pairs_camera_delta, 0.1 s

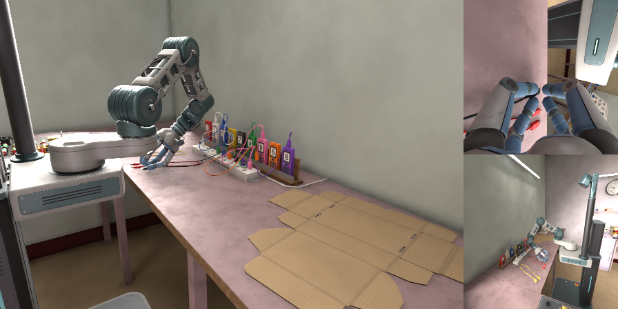R -324 32 1162, -65 73 -19, -76 -63 19, 19, tips 0 -20 157, 17 0 156, 0 18 156, -19 0 156. Base. Camera 416, 1 -95 -30

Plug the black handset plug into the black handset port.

position x=-14 y=-6 z=+13 rotation rx=-0.2 ry=+7.5 rz=+2.8 grip=-2 thumb thumb_x=+0 thumb_y=+1 thumb_z=+0 index index_x=+0 index_y=+0 index_z=+0 middle middle_x=+0 middle_y=+0 middle_z=+0 ring ring_x=+2 ring_y=+0 ring_z=-1 | base forward=+0 left=+0 turn_left=+0.0
